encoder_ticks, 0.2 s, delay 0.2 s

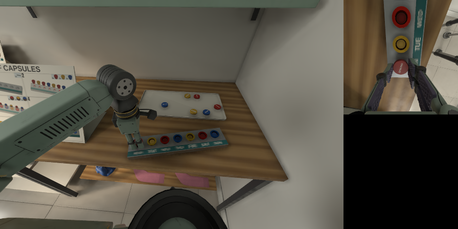R joints -103 103 65 133 64 98 41, 487 167 850, 0 0 -100, -97 -24 0, 35. Torso joints 514. Base. Head 6 45. Camera 236 8 1247, 71 8 -70, 11 -99 0
879,3217,2788,3564,2771,3167,2510,35,514,0,0,2048,2117,2554

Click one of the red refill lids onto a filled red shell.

879,3220,2781,3558,2762,3174,2513,1,514,0,0,2048,2117,2554
